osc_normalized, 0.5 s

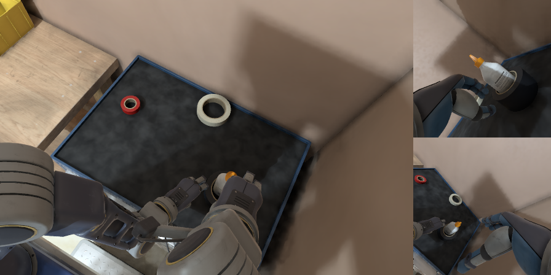R 518 -244 394, 0 0 -100, 100 0 0, 81, tips 13 -10 103, 18 89 104, 3 90 105, -11 90 102. L 600 -170 84, 48 -13 -87, -84 22 -50, 24, tips 12 -20 104, 20 -57 105, 5 -58 106, -8 -34 54. Camera 404 -229 850, 41 14 -90, 48 -88 8

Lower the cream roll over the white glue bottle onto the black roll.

[0.000, 0.001, 0.000, 0.000, 0.000, 0.000, -1.00, 0.000, 0.000, 0.000, 0.000, 0.000, 0.000, 0.000, 0.000, 0.000, 0.000, 0.000, 0.000, 0.186, 0.168, 0.022, 0.003, 0.016, 0.015, 0.06, 0.000, 0.038, 0.000, 0.000, -0.043, 0.000, 0.000, -0.043, -0.006, 0.000, 0.000, 0.000]
